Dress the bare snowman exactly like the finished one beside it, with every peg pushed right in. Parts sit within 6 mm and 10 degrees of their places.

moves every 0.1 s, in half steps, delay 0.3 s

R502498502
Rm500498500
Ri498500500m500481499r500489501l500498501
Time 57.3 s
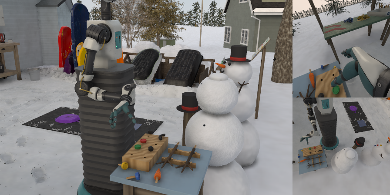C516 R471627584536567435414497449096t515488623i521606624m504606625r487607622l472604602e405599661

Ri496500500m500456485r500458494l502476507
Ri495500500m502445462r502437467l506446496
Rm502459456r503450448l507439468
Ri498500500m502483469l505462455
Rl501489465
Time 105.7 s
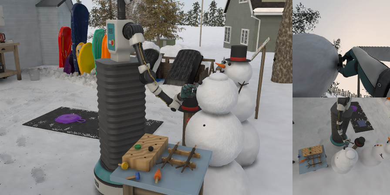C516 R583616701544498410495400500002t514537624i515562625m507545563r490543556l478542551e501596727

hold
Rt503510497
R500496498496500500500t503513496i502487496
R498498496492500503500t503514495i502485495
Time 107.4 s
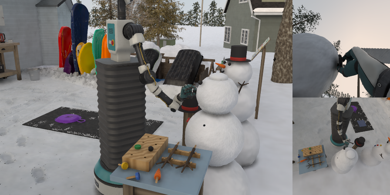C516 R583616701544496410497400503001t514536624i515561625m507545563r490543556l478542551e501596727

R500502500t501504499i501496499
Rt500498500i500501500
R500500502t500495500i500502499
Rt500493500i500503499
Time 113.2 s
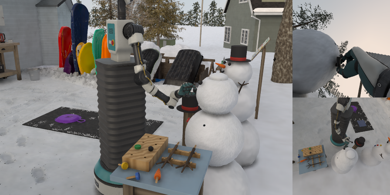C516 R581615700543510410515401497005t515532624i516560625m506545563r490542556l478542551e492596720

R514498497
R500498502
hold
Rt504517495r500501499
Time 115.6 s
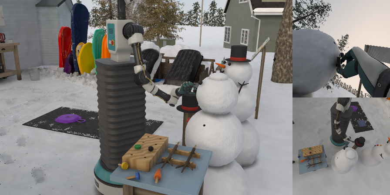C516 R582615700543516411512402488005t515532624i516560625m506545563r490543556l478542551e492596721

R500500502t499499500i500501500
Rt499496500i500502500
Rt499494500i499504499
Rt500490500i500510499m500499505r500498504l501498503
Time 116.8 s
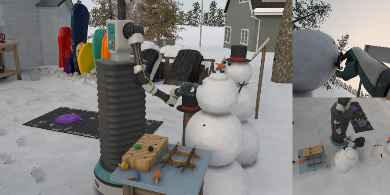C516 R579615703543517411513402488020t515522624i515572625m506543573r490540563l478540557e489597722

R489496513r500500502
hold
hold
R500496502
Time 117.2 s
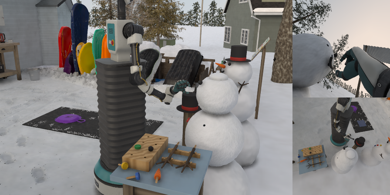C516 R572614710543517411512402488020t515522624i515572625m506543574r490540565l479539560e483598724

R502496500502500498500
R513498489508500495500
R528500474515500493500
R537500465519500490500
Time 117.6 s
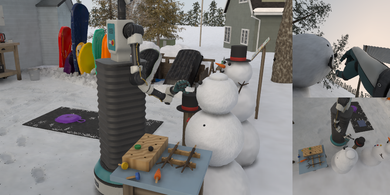C516 R573614709543517411512402487020t515523624i515572625m506543574r490540566l479539560e484598724

R537500465519500490500
R532498471517500492500
R522498480514500495500
R513496491
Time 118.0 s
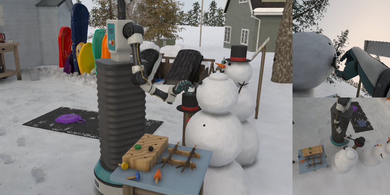C516 R579615703544524413506403477020t515523624i515572625m506543574r490540566l479539560e489597722

R504498498
hold
Rt500504500i500496500
R500496502
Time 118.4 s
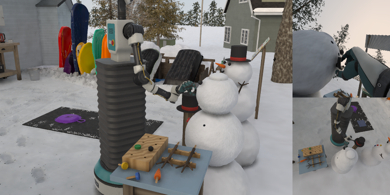C516 R582615700545528415504404471020t515523624i515572625m506543574r490540566l479539560e491597721

Rt500504500i500496500
Rt500504500i500496500
Ri500496500
Rt500504500i500496500
Rt500504500i500496500
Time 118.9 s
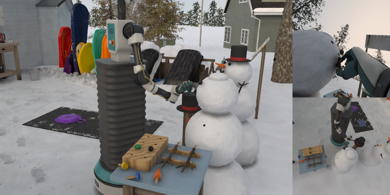C516 R582615700544528415504404471013t515527624i515567625m506543574r490540566l479539560e491597721

Rt500504500i500496500
Rt500499500i500496500
Rt501500500i500499500
Rt501507498i501494498r500500499l500500499
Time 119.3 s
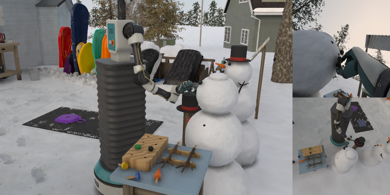C516 R582615700545528415504404471007t515531624i515563625m506543574r490540566l479539560e491597721

Rt501514496i502490496m500500497r500500497l501500497
Rt500509498i501494498
Rm500500497r500500497l501501497
Ri501493498m500500497r500500497l501500497
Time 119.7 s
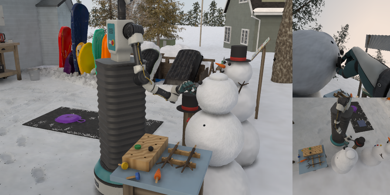C516 R582615700545528415504404471005t515532624i516561625m506543573r490540565l479539559e491597721

Rm500500497
Rt501508498m500500497r500500497l500500498
Rt501509498i501492498m500500497l500500498
R500498502496498502500t501509497i501491497m500500497r500501497
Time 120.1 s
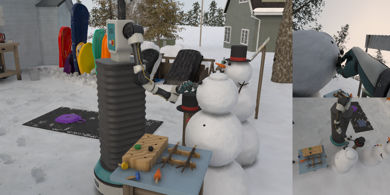C516 R582615700545528415504404471005t515532624i516561625m507544570r490540561l479539555e491597721

R500500502486498505500m500500497l500501498
R500500502479500508500t501510497i502490497m500500497r500501498
R500500504477500508500m500501498
R500498504477500510500m500501498r499501499l500501499
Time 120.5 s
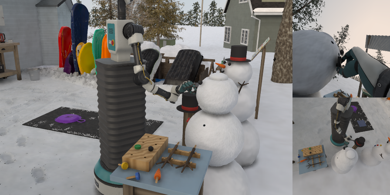C516 R582615700545526414506404474005t515532624i515561625m507544565r490541558l479539553e491597721

R500498502475498510500i501489497
R502498502481498508500t501511497r500501499l500501499
R506498499r500501499
R510498497496500500500t501512496l500501500
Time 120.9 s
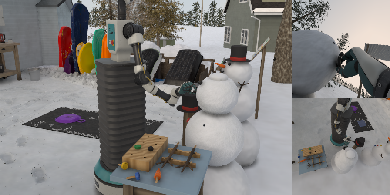C516 R582615700544513411513401492005t515532624i516561625m507545563r490542557l478541551e492596721

R512498497t501514496i502487496
R498498502500500500500t502517495i503485495
hold
R498498502
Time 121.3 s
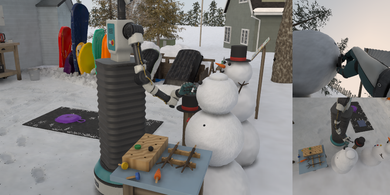C516 R582615700544510411513401495005t515532624i516560625m507545562r490543556l478542551e493596721

Ri502485494
hold
hold
R498498500494500503500
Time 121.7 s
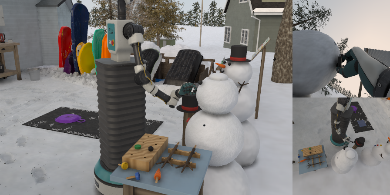C516 R582615700544511411513401495004t516533624i516560625m507545562r490543556l478542551e493596721

R498498498488500505500
hold
R498498498
hold
hold
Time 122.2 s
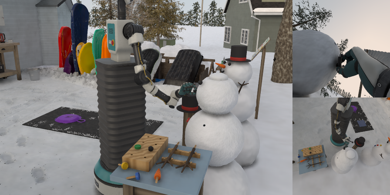C516 R582615700544507410516401499004t516533624i516560625m507545562r490543556l478542551e493596720

hold
R501496506
R503496510
hold
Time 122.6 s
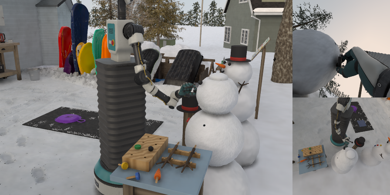C516 R582615700544507410516401500004t516533624i516560625m507545562r490543556l478542551e493596720

hold
hold
R498496502
R498498500
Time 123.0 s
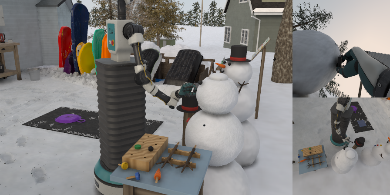C516 R582615700543507410516401499004t516533624i516560625m507545562r490543556l478542551e493596721

R498500500
R498504502t500512496i501489496
Rt500504499i500496499
Rt500499500i500501500
Rt500496500i501502500
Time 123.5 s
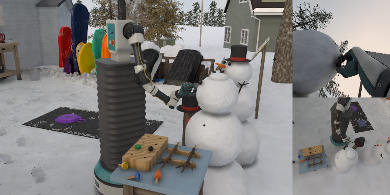C516 R582616700544507410516401500004t516533624i516561625m507545562r490543556l478542551e493596721

Rt500495500i501504500
Rt500490500i500509500m500499505r500500503l501498502
Rt500492500i499508500m500499506r500499504l500499503
Ri499505500m500500506r500498507l501498505
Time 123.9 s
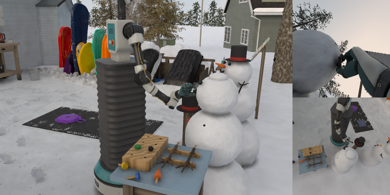C516 R582616700543507410516401499011t516529624i516565625m507545563r490543556l478542551e493596721

Rt499499500i499501500m499500506r500499504l500499503
Rm499500506r500500504l501498503
R496498504r500500502l501499503
R480496522m500500502r500500502
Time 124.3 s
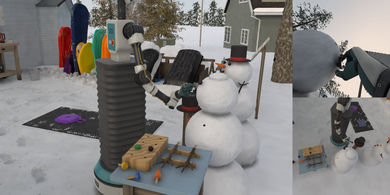C516 R582616700543507410516401499020t515522624i515571625m506544571r490541562l478539556e493596721

R461492541r500500502
R450490552l500500501
R454490550r500499501
R473494532
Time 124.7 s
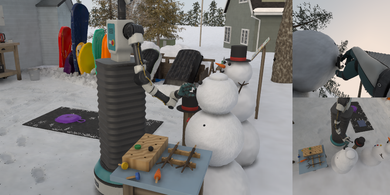C516 R577616705543508410516401499020t515522624i515572625m506543574r490541565l479539559e490597722

R489496515
hold
hold
hold
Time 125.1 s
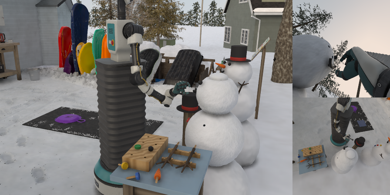C516 R572615710543507410516401499020t515522624i515572625m506543574r490540566l479538559e485598724

R488504499501498510500t500496500i500504500
R476510496504498520500
R463518491509496531500
R459520489511496535500
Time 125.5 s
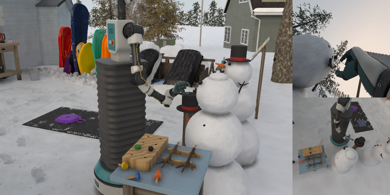C516 R571616710544510411520402499023t515521624i515574625m506543574r490540566l479538559e484598723

R457522488511496539500
R459522489509496539500
R459522489509496539500
R459522489509496539500
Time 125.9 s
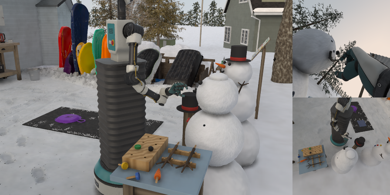C516 R564620708542524413539408493026t515519624i515576625m506543574r490540566l479538559e472596718

R459522487509496539500
R459524487509494539500
R459524489509494539500
R459522489509494539500
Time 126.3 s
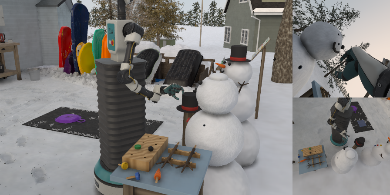C516 R555626705535542416565425489026t515519624i515576625m506543574r490540566l479538559e461592713

R459522489507496540500
R459524489507496540500
R459524489507494540500
R459524489509494539500
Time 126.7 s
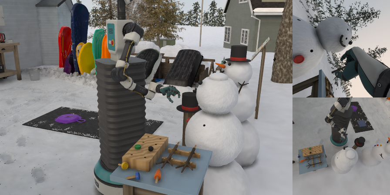C516 R547632703525555420583445487026t515518624i515576625m506543574r490540566l479538559e452586708

R463522489509494537500
R467520491507496536500
R475516492507496530500
R482512496504498522500
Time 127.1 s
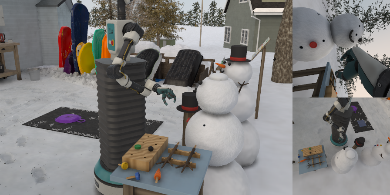C516 R539637701514564425593466488026t515518624i515576625m506543574r490540566l479538559e447581703

R490506499503498514500
hold
R500498502
hold
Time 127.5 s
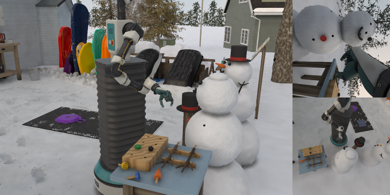C516 R535640699505568427598482489026t515518624i515576625m506543574r490540566l479538559e446578701

hold
B499500500
B497498501
B495496502
B492493502
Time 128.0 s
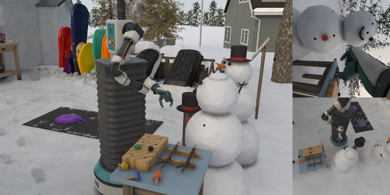C516 R535640699504569427598483489026t515518624i515576625m506543574r490540566l479538559e445578700

B488491503
B485489504
B482487505
B480485505
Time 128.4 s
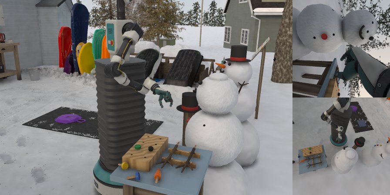C516 R534640696505568427598483490026t515518624i515576625m506543574r490540566l479538559e445578696

B478483506
B475481507
B473479508
B470478508
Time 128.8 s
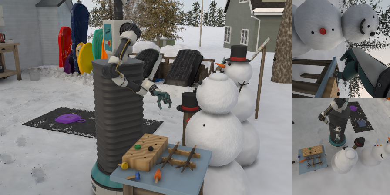C516 R531640687506568427598482492026t515518624i515576625m506543574r490540566l479538559e442578687

B469477508
B467475509
B466473509
B464473510
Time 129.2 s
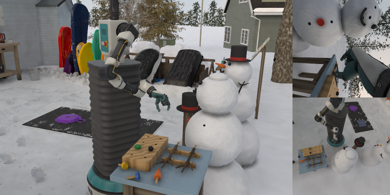C516 R527640675508569428598482494026t515518624i515576625m506543574r490540566l479538559e438578672

B463472510
B462471510
B462471510
B462471511
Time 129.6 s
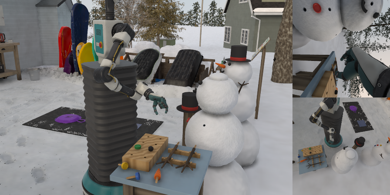C516 R523640659510568428598483497026t515518624i515576625m506543574r490540566l479538559e434578654

B461470511
B461470511
B461471510
B462471510
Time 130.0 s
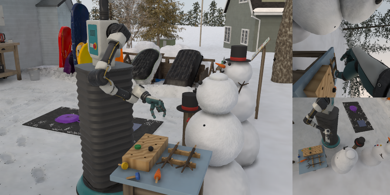C516 R518640640512568428598482500026t515518624i515576625m506543574r490540566l479538559e430578634

B462471510
B464472510
B465473510
B466475509
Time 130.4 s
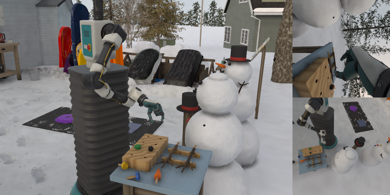C516 R515640625514569429598482503026t515518624i515576625m506543574r490540566l479538559e426578615

B468476509
B470477508
B472479508
B474480507
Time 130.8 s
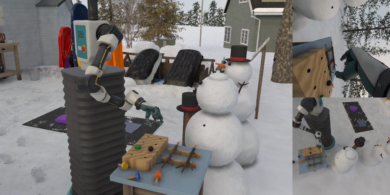C516 R512640610516569429598482506026t515518624i515576625m506543574r490540566l479538559e424578597

B475481507
B478484506
B481486505
B484488504
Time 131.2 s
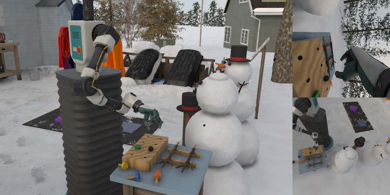C516 R510640598518568429598482508026t515518624i515576625m506543574r490540566l479538559e423578583

B486490504
B489492503
B493494502
B496496501
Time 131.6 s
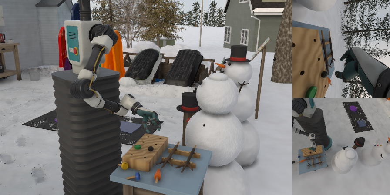C516 R509640591519569430598482509026t515518624i515576625m506543574r490540566l479538559e422578575

hold
hold
hold
hold
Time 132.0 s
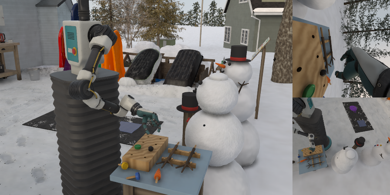C516 R509640588519569430598483510026t515518624i515576625m506543574r490540566l479538559e421578572

hold
hold
R494502497501498506500
R487506491499496514500
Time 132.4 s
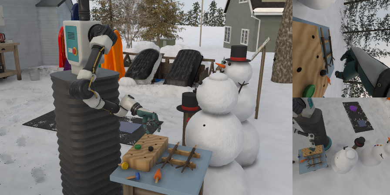C516 R509640589519568430598482509026t515518624i515576625m506543574r490540566l479538559e422578572

R483510487500496518500
R483510487500496520500
R487508489500496518500
R491506491499496514500
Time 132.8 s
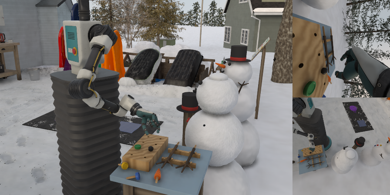C516 R507642587515570430599490511026t515518624i515576625m506543574r490540566l479538559e422576569

R494504495499498510500
hold
hold
hold
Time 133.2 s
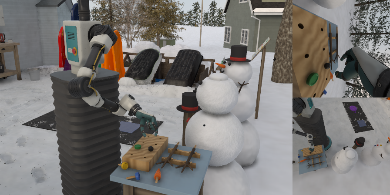C516 R504644584510571430599500514026t515518624i515576625m506543574r490540566l479538559e423573567

R501522494
R503546484
R504562476
R504560476t500506500i500496500
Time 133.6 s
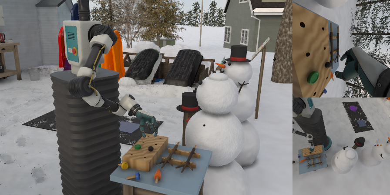C516 R505645584510571430599500514026t515518624i515576625m506543574r490540566l479538559e423574567

R502550480
R501536486t500506500i500496500
R501520494t500505500i500496500
R502508500t500504500i500496500
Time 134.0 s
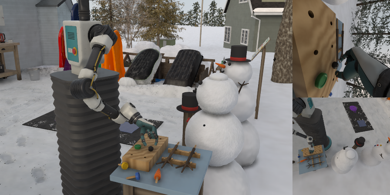C516 R505657579509571430599500514020t515523624i515573625m506543574r490540566l479538559e425576569

R500502500t500504500i500496500
Rt500504500i500496500
Rt500502500i500498500l500501500
R500498502t501508498i501492498m500500499r500500498l500501499
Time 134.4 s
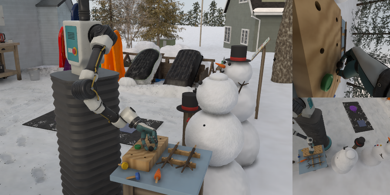C516 R505660578510571430599500514013t515528625i515569625m506543574r490540566l479538559e425577570

Rt502514496i502485496m500500497r500500497l501500497
Rt502516495i502483495r500500497l501500497
Rt502517495i502483495m500500497r500500497
R500482502m500500497r500500497l501500498
R500454502m500500497r500500497l500501498
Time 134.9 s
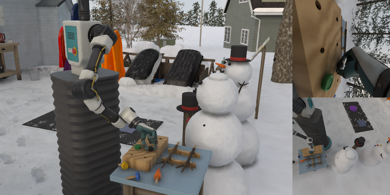C516 R505660578509571430599500514011t515529624i515568625m506543571r490540563l479539557e425577570

R500428502m500500497r500500497l500500498
R500416504m500500497r500501497l500500498
R503424512494492503500m500500497l500501498
R510440523489480507500
